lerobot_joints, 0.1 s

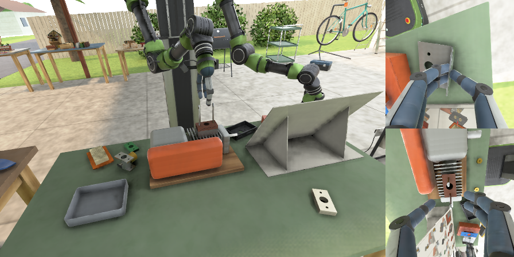R joints -27 21 101 -17 -85 -158, 584 -4 263, 0 0 -100, -100 0 0, 54, tips 0 -36 145, 12 35 146, -12 35 147. L joints 37 18 68 -18 -61 -142, 481 546 30, -6 -17 -98, 33 93 -18, 0, tips 0 7 144, 12 -6 146, -12 -7 146. Torso joints 672. Base. Camera 1222 -173 532, -84 15 -52, 21 98 -6
{"right_j1.pos": -26.7, "right_j2.pos": 21.3, "right_j3.pos": 100.7, "right_j4.pos": -17.0, "right_j5.pos": -85.4, "right_j6.pos": -157.6, "right_grip.pos": 43, "right_thumb_x.pos": 0.0, "right_thumb_y.pos": -36.3, "right_thumb_z.pos": 145.5, "right_index_x.pos": 11.5, "right_index_y.pos": 34.7, "right_index_z.pos": 146.4, "right_middle_x.pos": -11.5, "right_middle_y.pos": 34.6, "right_middle_z.pos": 146.9, "left_j1.pos": 37.3, "left_j2.pos": 17.5, "left_j3.pos": 68.1, "left_j4.pos": -17.9, "left_j5.pos": -60.9, "left_j6.pos": -141.7, "left_grip.pos": 0, "left_thumb_x.pos": 0.0, "left_thumb_y.pos": 7.3, "left_thumb_z.pos": 143.8, "left_index_x.pos": 11.5, "left_index_y.pos": -6.1, "left_index_z.pos": 146.3, "left_middle_x.pos": -11.5, "left_middle_y.pos": -6.8, "left_middle_z.pos": 146.0, "t1.pos": 671.7, "forward.pos": 0.0, "left.pos": 0.0, "turn_left.pos": 0.0}

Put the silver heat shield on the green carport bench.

{"right_j1.pos": -26.7, "right_j2.pos": 20.9, "right_j3.pos": 100.1, "right_j4.pos": -17.0, "right_j5.pos": -84.4, "right_j6.pos": -157.3, "right_grip.pos": 43, "right_thumb_x.pos": 0.0, "right_thumb_y.pos": -36.5, "right_thumb_z.pos": 145.1, "right_index_x.pos": 11.5, "right_index_y.pos": 34.7, "right_index_z.pos": 146.5, "right_middle_x.pos": -11.5, "right_middle_y.pos": 34.7, "right_middle_z.pos": 146.7, "left_j1.pos": 37.4, "left_j2.pos": 17.8, "left_j3.pos": 67.7, "left_j4.pos": -17.6, "left_j5.pos": -61.1, "left_j6.pos": -141.9, "left_grip.pos": 0, "left_thumb_x.pos": 0.0, "left_thumb_y.pos": -12.8, "left_thumb_z.pos": 132.7, "left_index_x.pos": 11.5, "left_index_y.pos": 14.6, "left_index_z.pos": 134.6, "left_middle_x.pos": -11.5, "left_middle_y.pos": 11.6, "left_middle_z.pos": 136.7, "t1.pos": 671.7, "forward.pos": 0.1, "left.pos": -0.2, "turn_left.pos": 0.0}
